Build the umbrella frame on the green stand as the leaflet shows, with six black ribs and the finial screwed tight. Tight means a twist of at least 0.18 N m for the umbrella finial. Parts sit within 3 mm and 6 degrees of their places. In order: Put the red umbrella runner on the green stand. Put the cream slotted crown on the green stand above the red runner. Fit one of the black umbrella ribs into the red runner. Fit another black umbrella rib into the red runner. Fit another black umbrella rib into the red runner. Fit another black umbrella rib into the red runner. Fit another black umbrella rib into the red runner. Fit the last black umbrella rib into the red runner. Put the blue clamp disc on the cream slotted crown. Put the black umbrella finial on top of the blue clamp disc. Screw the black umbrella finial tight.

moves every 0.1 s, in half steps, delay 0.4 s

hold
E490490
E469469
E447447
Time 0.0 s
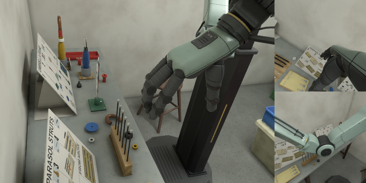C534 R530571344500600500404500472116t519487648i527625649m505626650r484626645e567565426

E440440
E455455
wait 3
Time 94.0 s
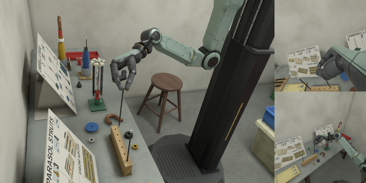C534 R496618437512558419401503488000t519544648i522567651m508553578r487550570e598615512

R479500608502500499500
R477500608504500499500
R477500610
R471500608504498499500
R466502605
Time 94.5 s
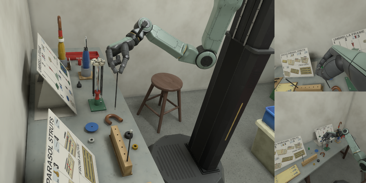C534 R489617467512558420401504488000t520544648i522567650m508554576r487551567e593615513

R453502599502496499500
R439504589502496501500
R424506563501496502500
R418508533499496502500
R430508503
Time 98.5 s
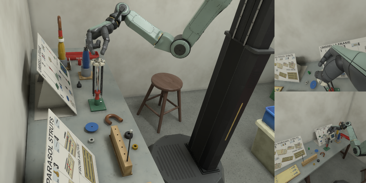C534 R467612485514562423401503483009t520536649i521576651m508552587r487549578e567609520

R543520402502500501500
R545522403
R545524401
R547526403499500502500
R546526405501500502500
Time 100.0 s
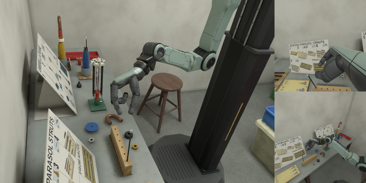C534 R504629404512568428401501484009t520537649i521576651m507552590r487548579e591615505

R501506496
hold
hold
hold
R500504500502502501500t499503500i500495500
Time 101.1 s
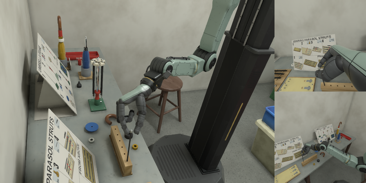C534 R508637394511569428401500485002t520541649i522570651m507552590r487548579e591614504

R500496500t501509497i501492496m501500497r500500497
R500468500t501513496i501491496m501500496r500500496
R497438503m500500496
R484428518i502489497m500500496r500500497
R471434537502498501500m500500496r500500497
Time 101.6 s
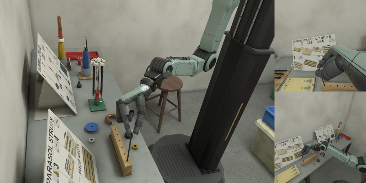C534 R508636394511569428401500485000t519541649i522565651m508552589r487548579e591614504

R458450561502496499500i502488496m500500496r500500497
R450470579m500500496r500501497
R449484589t502510497m500500496r500501497
R453492593
R455494591m500501497r500501497
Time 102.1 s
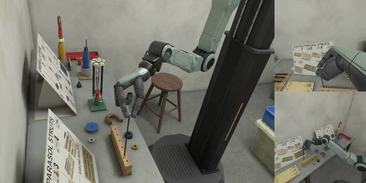C534 R503620402512569429401500484000t519543648i522566651m508552582r487549573e588614502

R455492591502500499500
R451490590
R446490586i502490497m500501499r500502499
R444488586502498501500
R444488586504498501500
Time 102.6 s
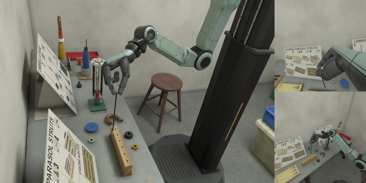C534 R489617428513570429401501483000t519543648i522565650m508553577r487550569e585614506

R445490588504498501500
R451492590
R461498593
R470508596501500498500
R485518589499500498500
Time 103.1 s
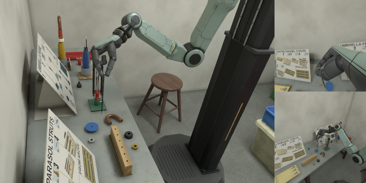C534 R475614452513571431402501482000t519543648i523566651m508554576r487552568e574612509

R498522580499502498500
R507524562499502498500
R508520544499502498500
R504510522
R500502506
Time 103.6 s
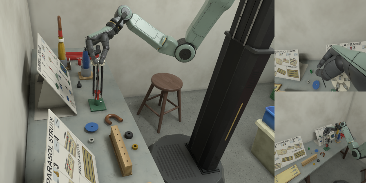C534 R468617477514570430402502482000t519543648i523566651m508554576r487552568e569610516

hold
Rt503511497i501489496
hold
R500500500
hold
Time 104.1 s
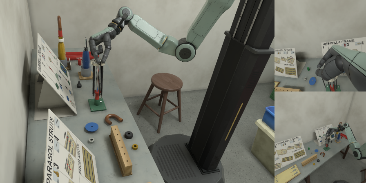C534 R469619483514569429402503483000t519543648i523566651m508554576r487552568e570611518

hold
R497500503
R496500507502500499500
R495502511
R495502511
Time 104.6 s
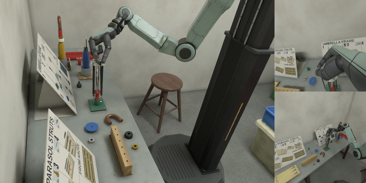C534 R469619483514569429402503483000t520543649i522565651m508554576r487552568e570611518

R497502512
R497502512
R497504510
R498506508
hold
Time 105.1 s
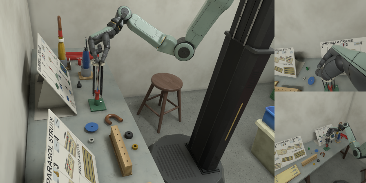C534 R468620486515570430402504483000t520543649i522565651m508554576r487552568e569610519

hold
hold
R500500500t501505499i501495499
R500502500t499500500i500499500
Rt500499500i500501500
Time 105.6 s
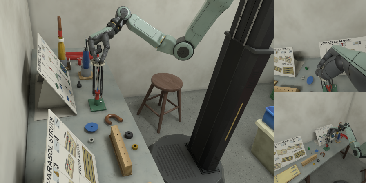C534 R467621487515570430402504483000t520543649i522565651m508554576r487552568e568610519

hold
R500500500t501500499i500501499
Rt501499500
Rt500495500i499505500m500500501r500500501
R499496498t499491500i498512499m500501504r500498505
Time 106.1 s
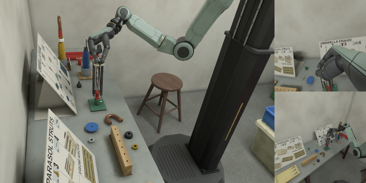C534 R467621487515570430402504483001t520541649i522567651m508554576r487552568e568610519

R492478485502502501500t499489500i498513500m500499508r500499506
R482462468506506502500t500489500i499512500m500496507r500499506
R481476436510512503500t500490500i499510500m500498507r500499506
R485500408511516505500t500489500i499510500m500499504r500498505
R498524398509518505500t500489500i499511500r500498504
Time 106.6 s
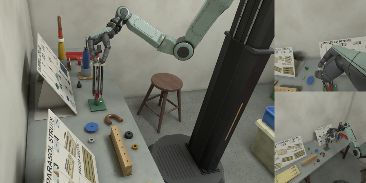C534 R467619486514570430401504484014t519533649i521577650m508554580r487551572e568610519

R510538401507518504500t500488500i500511500m500500503
R518554409505516504500t500489500i500511500m500501502
R521566419505514504500t500489500i500511500m500501502r500500501
R519582435501516502500t500489500i500511500
R516594452498516501500t500488500i500511500
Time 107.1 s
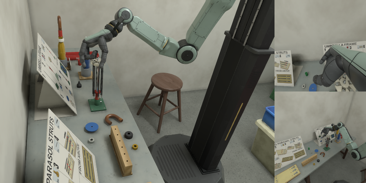C534 R464621463503576435400502498038t519516649i519594650m508552588r487548579e572611510

R510604478495518503500t500490500i500509500
R504608499493518502500t500495500
R503610511491520502500t500499500
R503610518491520502500t500502500
R506608514493518502500
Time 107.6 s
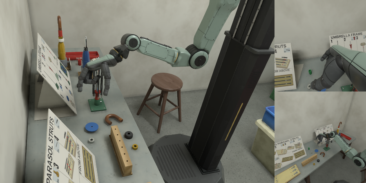C534 R467643448492577436401500512065t519498649i519611650m508553590r487548580e584614508

R507602510493516502500
R506584502496512501500
R503562497498508501500
R503534497
hold
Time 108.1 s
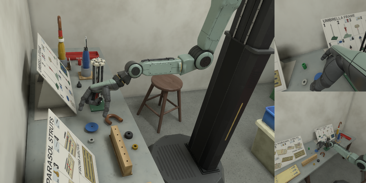C534 R467671451481571433404500528065t519499649i519613650m508553590r487548580e589615509

hold
hold
hold
hold
hold
